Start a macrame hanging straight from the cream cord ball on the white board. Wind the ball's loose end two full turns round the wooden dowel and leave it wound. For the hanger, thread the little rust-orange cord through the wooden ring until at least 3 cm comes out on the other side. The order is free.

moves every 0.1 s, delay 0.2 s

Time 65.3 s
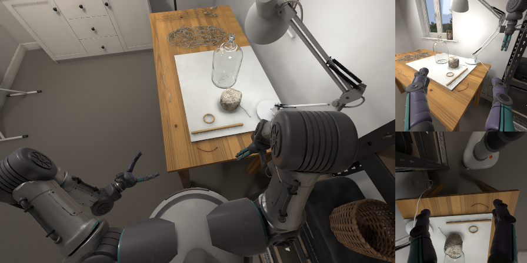C562 R545645300500600500402500482083t500450596i508549597m492549597e535555272 L454643293572507569569507428083t500550596i508451597m492451597e409587270

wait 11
R501500502501502500500
R501500504501504499500
R502500507502506498500e499501503
R503501510503508497500e501502504
R503501513504511497500e501502505
R504501515506514497500e499503506
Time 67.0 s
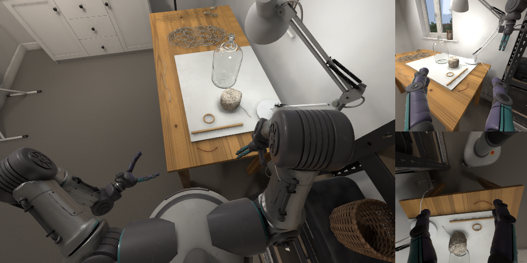C562 R546645303503600503401503490083t500450596i508549597m492549597e535556274 L455643293572507569569507428083t500550596i508451597m492451597e409587270

R504501518508516497500e499503507
R503501521509517498500e499504508
R503500524510519499500e499505509
R502500526511521499500e499505510
R501500528513523501500e499506510
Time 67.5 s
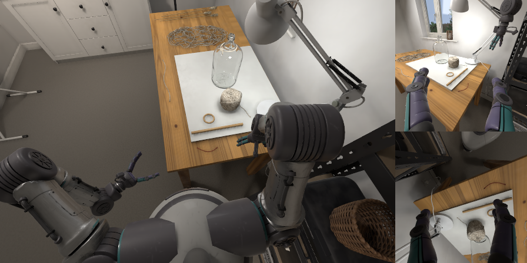C562 R548646313509599514402507518083t500450596i508549597m492549597e535557277 L454643293572507569569507428083t500550596i508451597m492451597e409587270

R499500530514524504500e499507511
R497500532515524506500e499508511
R496499533517525508500e500508512
R494499534517526511500e500508512
R491499534517525514500e499509512
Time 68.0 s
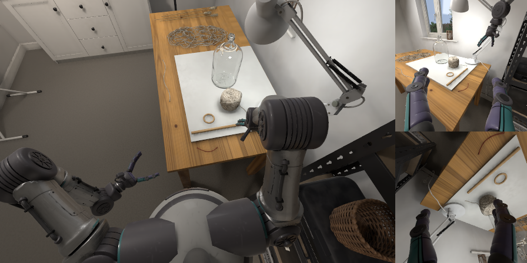C562 R548646331514592535422489562083t500450596i508549597m492549597e534561284 L454643293572507569569507428083t500550596i508451597m492451597e409587270

R489498534517524517500
R487497533517524520500
R485498531516523522500e498511511
R483498530514521524500e497511511
R481497529513520527500e498511511
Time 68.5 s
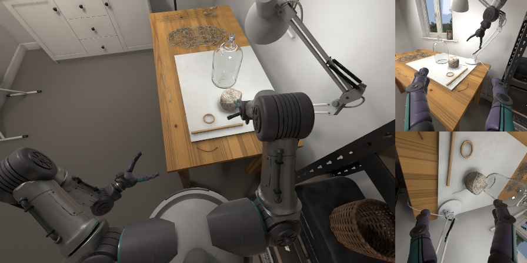C562 R542645349508583556461451578083t500450596i508549597m492549597e534566289 L454643293572507569569507428083t500550596i508451597m492451597e409587270

R480497526511519529500e499511510
R480498523509517530500e500511510
R480497521507515531500e500511509
R480497519505513530500e499511509
R480498516503512530500e499511508
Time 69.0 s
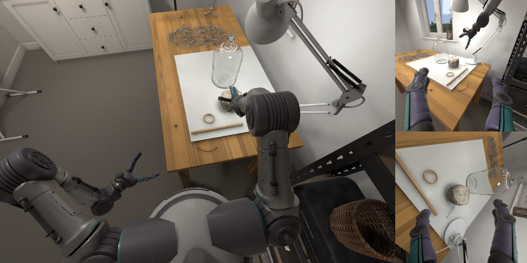C562 R530643365489568573526431568083t500450596i508549597m492549597e534573296 L454643293572507569569507428083t500550596i508451597m492451597e409587270

R481498514501511529500e500510507
R482498511500509527500e500510507
R483498509499507526500e500509506
R484498508497505524500e500509505
R486499506497504521500e500508505
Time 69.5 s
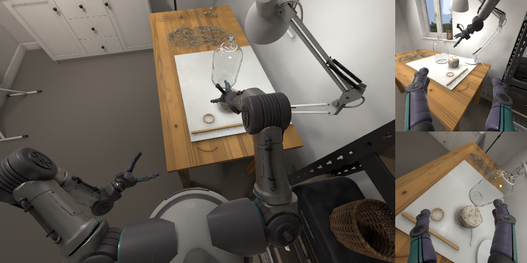C562 R520642372471555578568455557083t500450596i508549597m492549597e533578300 L454643293572507569569507428083t500550596i508451597m492451597e409587270

R488499505497504518500e500506504
R491499504496503515500e500505503
R492499502497502512500e500505502
R494499501498502510500e500503501
R496499501498501507500e500502501
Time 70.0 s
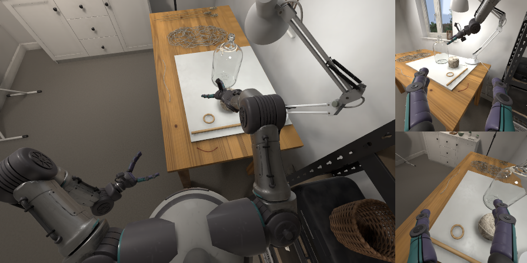C562 R513641375459548577582483555083t500450596i508549597m492549597e533582302 L454643293572507569569507428083t500550596i508451597m492451597e409587270

hold
R499500500500500501500
hold
hold
hold
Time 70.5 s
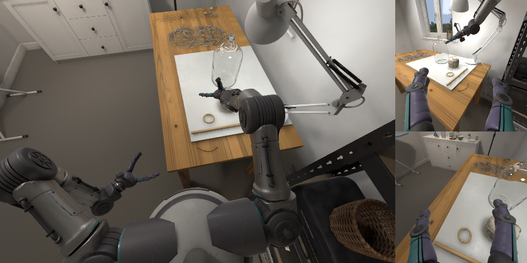C562 R512641375456547577584489554083t500450596i508549597m492549597e533583302 L454643293572507569569507428083t500550596i508451597m492451597e409587270

L500500500
L500503503500501503500
L501507507501503506500
L502511513502504510500e506500506
L502515520502505514500e508500508
L502518527503506517500e512500511
L503519534504507519500e516501514
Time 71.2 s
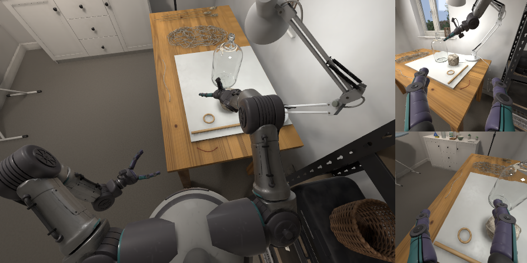C562 R512641375456547577583489554083t500450596i508549597m492549597e533583302 L455647297574514566564516425083t500550596i508451597m492451597e412587273

L506517542505506520500e518501515
L511514550506505521500e521502516
L516510556507504522500e524503517
L523505560508502521500e527504517
L531500561508501521500e528507516
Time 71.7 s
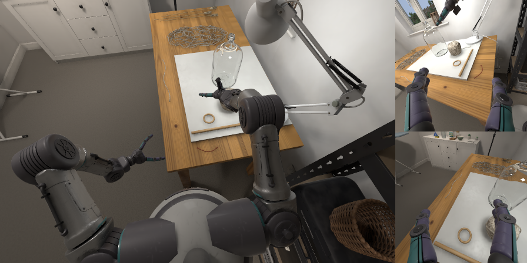C562 R512641375456547577584489554083t500450596i508549597m492549597e533583302 L459656320572535560544544421083t500550596i508451597m492451597e423588281

L537496556506500521500e528508514
L538494546503500520500e525509512
L535495534499501520500e522510510
L530497522496502520500e519510508
L525497513494504519500
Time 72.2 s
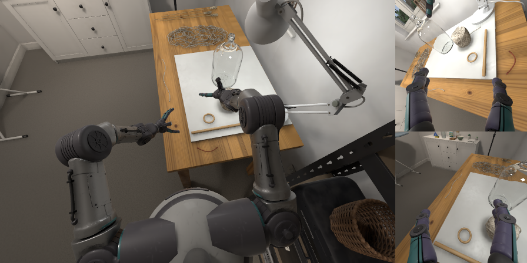C562 R512641375456547577584489554083t500450596i508549597m492549597e533583302 L477656349556554563521564426083t500550596i508451597m492451597e436593288

L521497505491505518500
L517497499488506516500
L515496493486507514500
L512494489485508511500
L510493485484509509500e510508503
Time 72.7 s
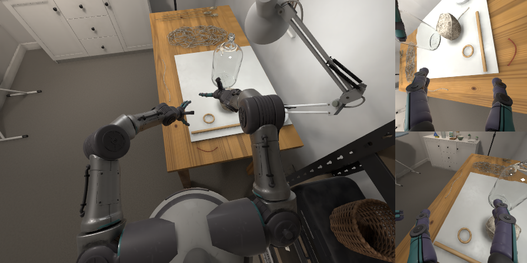C562 R512641375456547577583489554083t500450596i508549597m492549597e533583302 L489655353539579548493554416083t500550596i508451597m492451597e444598291

L508492483483510507500e509509502
L506492482484511505500e509508502
L505492481485511503500e507506501
L504491482486510501500e507505501
L503492484488508500500e506504501
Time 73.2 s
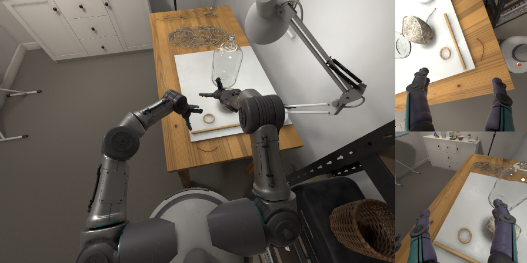C562 R512641375456547577583489554083t500450596i508549597m492549597e533583302 L494651344533593515471526408083t500550596i508451597m492451597e449602292

L501493487490507500500e504505500
L501495489492506499500e504503501
L501496492495504499500e502501501
L500497496497502500500
hold
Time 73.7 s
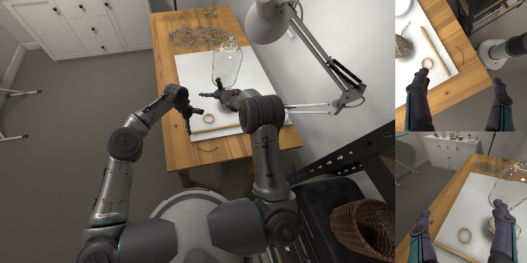C562 R512641375456547577583489554083t500450596i508549597m492549597e533583302 L495647336534594493458508410083t500550596i508451597m492451597e451603292

hold
L500500500
R500501500 L500502500
R500506500e500506500 L500506500e499506500
R500512500e500512500 L500512500e499512500
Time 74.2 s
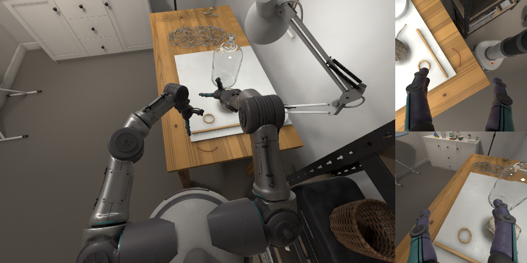C562 R512642375456547577583489554083t500450596i508549597m492549597e533583302 L495647335533594491457506410083t500550596i508451597m492451597e452604292

R500516499e500517500 L500517499e499516500
R500520499e500520500 L500520499e499520500
R500525500e499524501 L500524500e500523500
R500524500e499523501 L500524500e500522500
R500521500e500521500 L500521500e500520500
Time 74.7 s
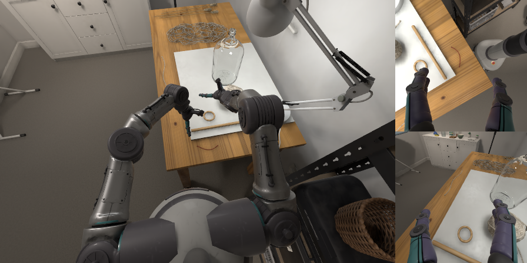C562 R512643375456547577583489554083t500450596i508549597m492549597e533584303 L495649335533594491457506410083t500550596i508451597m492451597e451604292

R500519499e500520500 L500519500e499520500
R500518499e500519500 L500518500e499519500
R500517500e500518500 L500518500e499518500
R500517500e500518500 L500517500e499517500
R501518500e500518500 L500517499e499518500
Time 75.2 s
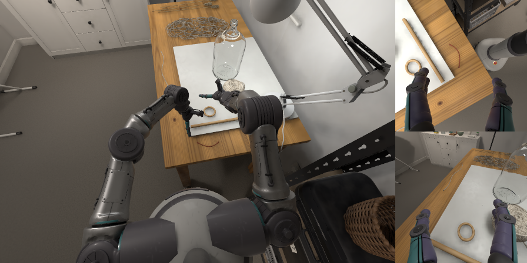C562 R512643375456547577583489554083t500450596i508549597m492549597e533584303 L495649335534594491457506410083t500550596i508451597m492451597e451605292

R500518500e500518500 L500518499e499518500
R500516499e501517499 L500517500e500517500
R500518499e501518499 L500518500e500518500
R500520500e500520500 L500519500e500520500
R500519500e500520500 L500519500e500519500
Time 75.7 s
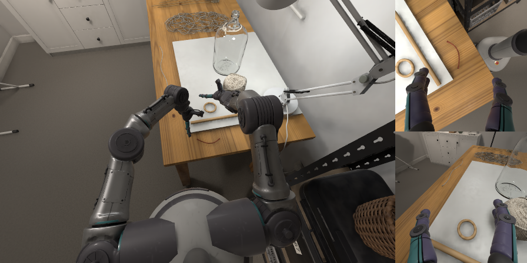C562 R512643375456547577583489554083t500450596i508549597m492549597e533583303 L495649335533594491457506410083t500550596i508451597m492451597e451604292

R500518500e500519499 L500519500e500519500
R500520499e500520500 L500520499e499520500
R500519500e500520500 L500519499e499520500
R500520500e500520500 L500519500e500520500
R500518500e500519500 L500518500e500519500
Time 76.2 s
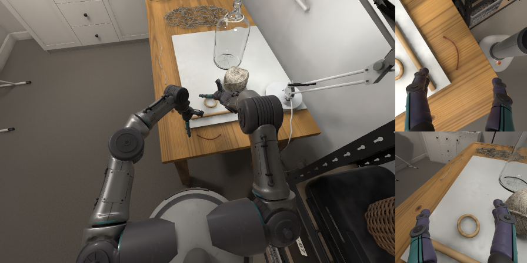C562 R512643375456547577583489554083t500450596i508549597m492549597e533584303 L495649335533594491457506410083t500550596i508451597m492451597e451605292

R500518499e500518500 L500518500e500518500
R500517499e500517499 L500517500e500517500
R500514500e501516498 L500514500e500516500
R500508500e501511498 L500509500e500513500
R500503500
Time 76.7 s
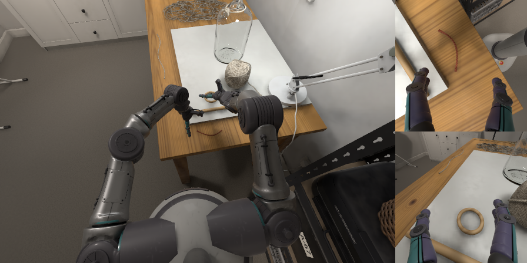C562 R512642375456547577583489554083t500450596i508549597m492549597e533583302 L495648335534594491457506410083t500550596i508451597m492451597e452604292

hold
hold
L500501499
hold
Rt500502500i500498500m500498500 Lt500498500i500502500m500502500
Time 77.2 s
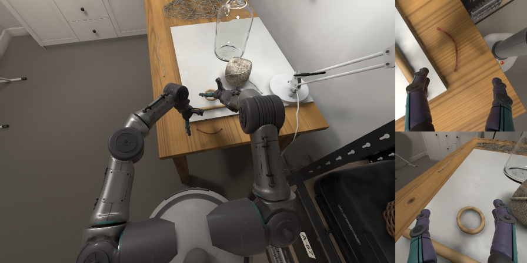C562 R512642375456547577584489554083t500450596i508549597m492549597e533583302 L495647335533594491457506410083t500550596i508451597m492451597e451604292

R501502501t500504501i500498501m500498501 L501502500501500501500t500495500i500505500m500505500
R501505502t500515504i500489503m500489503 L502503500502500502500t500492499i500508499m500508499
R502506503t500501500i500498500m500498500 L503504500502500503500t500490496i500510496m500510496
R502506503500501500500t500509502i500493502m500493502 L503505500502500504500t500489492i500510492m500510492
R502507503t500494497i500504498m500504498 L504507501502500505500t500491491i500511490m500511490
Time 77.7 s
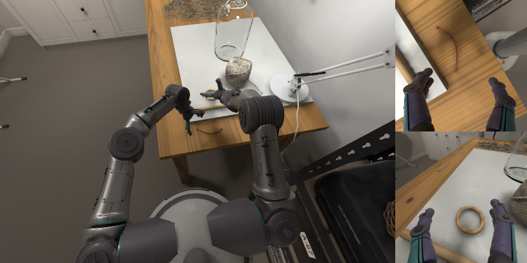C562 R513643376456547577583489554072t500459599i508542599m492542599e534585303 L496649335531595493457507410070t500541595i508460596m492460596e452604292

R502508504t500502500i500499500m500499500 L504507501503501505500t500492491i500510491m500510491
R503509505t500511501i500491501m500491501 L504508500503501506500t500491495i500510495m500510495
R503509505t500496499i500503499m500503499 L505509500503500506500t500490497i500510497m500510497
R503509505500501500500i500505498m500505498 L505509500503500506500t500491499i500510499m500510499
R503509504 L505508501503500506500t500491500i500510500m500510500
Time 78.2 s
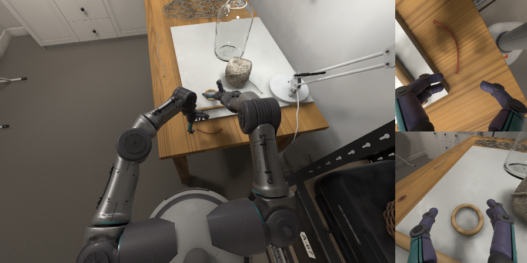C562 R514648379457547577584489553065t500463599i508539599m492539599e535589305 L498653336521598497456507411039t500526584i508476585m492476585e457605292

R503508504 L505507501503500506500t500495500i500505500m500505500
R502507504 L504507500503500506500t500493500i500505500m500505500
R501508504 L504507500503500505500t500502499i500502499m500502499
R501507503 L504507500503500505500t500496497i500508497m500508497
R500507503 L503507500502501505500t500501500i500501500m500501500
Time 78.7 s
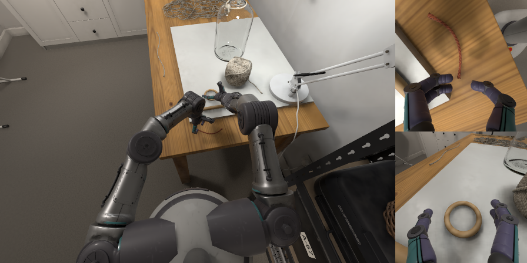C562 R515652381458547577584489553081t500453596i508546597m492546597e535594307 L500657336510599503455507411020t500517584i508486585m492486585e463606291

R499506503 L503507500502501504500t500497501
R499506502 L503508500502500503500t500496499i500502500m500502500
R499505501 L501509500t500498501i500499501m500499501
R499505501 L501509500t500499500
R499504502 L501508500
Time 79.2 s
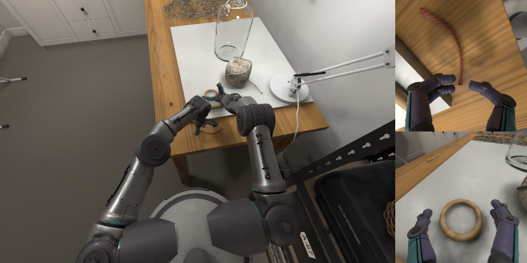C562 R515656382458547578584489553082t500453596i508546597m492546597e535598308 L501662336504600506454507412014t500514583i508489584m492489584e467609290

R499504502 L500507500
R499504501 L499506500i500499500m500499500
L500503500500500501500
hold
hold
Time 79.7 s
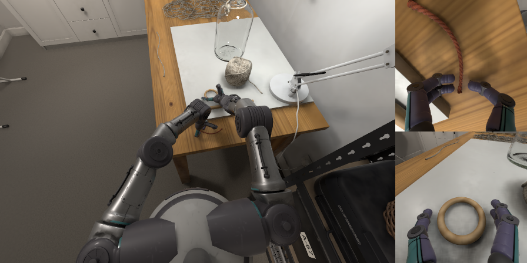C562 R515658383458547578584489553082t500453596i508546597m492546597e535601308 L501665337504600506454507412016t500514584i508487585m492487585e468611290

hold
L500501500
L500504500
L500505499
L500505499
L500506500
